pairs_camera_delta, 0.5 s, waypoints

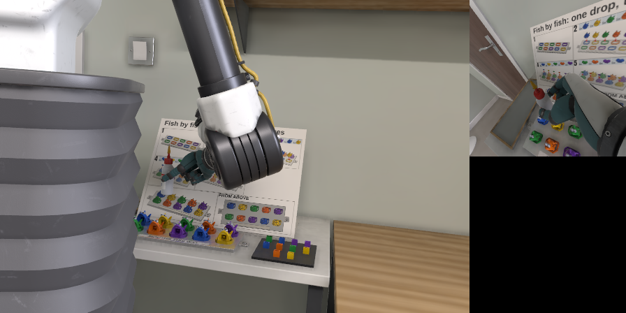R -163 48 1068, -86 49 16, 12 -12 99, 14, tips 15 26 125, 15 65 126, 7 45 63, -10 43 56, -22 42 51. Base. Camera 336, 6 -99 -13

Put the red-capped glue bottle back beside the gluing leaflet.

position x=+1 y=+0 z=-1 rotation rx=+0.1 ry=+0.0 rz=+0.0 grip=-14 thumb thumb_x=+1 thumb_y=+12 thumb_z=-3 index index_x=+2 index_y=-11 index_z=-3 middle middle_x=+0 middle_y=-1 middle_z=+0 ring ring_x=+0 ring_y=+0 ring_z=+0 little little_x=+1 little_y=-1 little_z=+1 | base forward=-10 left=-99 turn_left=-4.0
